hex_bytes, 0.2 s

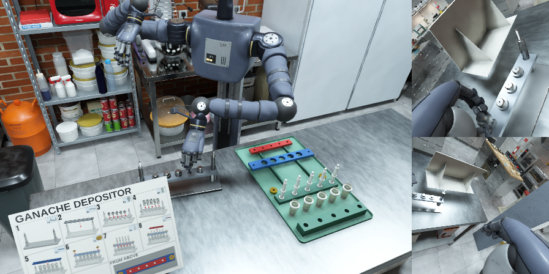R -287 512 1201, 0 100 0, -40 0 -92, 96, tips 15 -12 123, 21 106 124, 4 106 125, -13 107 122, -28 104 102. L -46 788 873, 0 100 1, 27 -1 96, 22, tips 15 -27 124, 24 -63 125, 6 -64 125, -10 -43 56, -22 -42 51. Base. Camera 914, 1 60 80, 100 -2 0

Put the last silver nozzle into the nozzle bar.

8008008008008008000008008008008008008008008008008008008008008008007FE7FF847800800800ED7800800800800800800800800800800800800800800800800800800
